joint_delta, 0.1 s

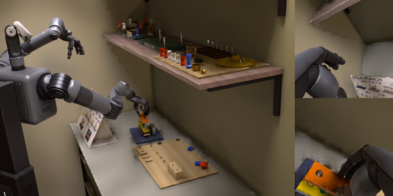R joints 40 35 -45 77 15 -85 92, 682 -277 968, 3 0 -100, 61 -79 2, 22, tips 14 28 123, 25 64 124, 6 69 124, -13 42 57. L joints 82 58 -44 117 71 -102 69, 556 87 1357, 0 0 -100, -100 0 0, 96, tips 17 13 122, 29 -106 123, 6 -107 125, -18 -107 121. Torso joints 783. Base. Camera -1045 -1360 1779, 81 49 -33, 49 -87 -7

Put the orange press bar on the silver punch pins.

R503496501494504498501485t507533486i499484494m500483493r500500500 B500500500
